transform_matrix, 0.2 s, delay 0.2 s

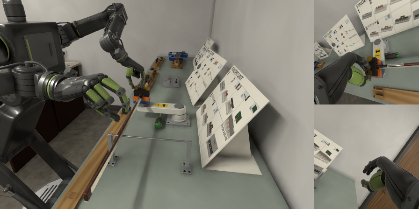R 539 -363 270, 72 -8 -69, 68 -9 72, 20, tips 15 29 124, 23 64 125, 7 65 125, -10 40 66, -22 39 59. L 462 98 170, -1 -1 -100, -89 -46 1, 16, tips 16 -32 124, 24 -63 125, 6 -63 125, -10 -43 56, -22 -42 51. Base. Camera 673 -737 470, -12 90 -42, 99 14 1
right matrix: 0.118 0.684 0.720 0.539 0.993 -0.086 -0.081 -0.363 0.007 0.724 -0.689 0.270; gripper: 0.020; thumb: 0.015 0.029 0.124; index: 0.023 0.064 0.125; middle: 0.007 0.065 0.125; ring: -0.010 0.040 0.066; little: -0.022 0.039 0.059
left matrix: 0.461 -0.887 -0.008 0.462 -0.887 -0.461 -0.006 0.098 0.002 0.010 -1.000 0.170; gripper: 0.016; thumb: 0.016 -0.032 0.124; index: 0.024 -0.063 0.125; middle: 0.006 -0.063 0.125; ring: -0.010 -0.043 0.056; little: -0.022 -0.042 0.051
base: 0.000 0.000 0.000

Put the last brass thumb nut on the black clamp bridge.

right matrix: 0.118 0.684 0.719 0.539 0.993 -0.085 -0.082 -0.363 0.005 0.724 -0.690 0.270; index: 0.023 0.063 0.125
left matrix: -0.354 -0.935 -0.008 0.460 -0.935 0.354 -0.001 0.100 0.004 0.007 -1.000 0.169; gripper: 0.001; thumb: 0.014 -0.047 0.119; index: 0.023 -0.057 0.123; middle: 0.006 -0.055 0.121; little: -0.021 -0.041 0.051
